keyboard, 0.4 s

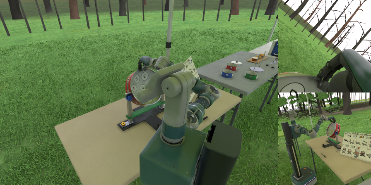R 2 455 1064, -33 80 51, -46 -60 65, 0, tips 15 36 124, 24 49 125, 6 50 125, -10 43 56, -22 42 51. Base. Camera 822, -1 52 85, 100 1 0

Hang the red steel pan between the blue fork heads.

> f26 s1 thumb 0 1 -1 index 0 1 1
